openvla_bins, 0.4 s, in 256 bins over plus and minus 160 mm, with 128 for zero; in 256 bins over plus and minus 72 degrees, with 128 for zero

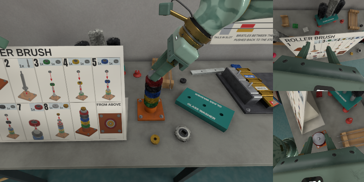R 57 -58 367, -53 52 67, 17 -71 68, 40. L -316 -109 264, 16 22 96, 96 20 -20, 55. Base. Head 0 46. Camera 417, 0 -70 -72

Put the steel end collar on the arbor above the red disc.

128 132 133 128 128 128 82 128 128 128 128 128 128 128 128 128 128 128 128
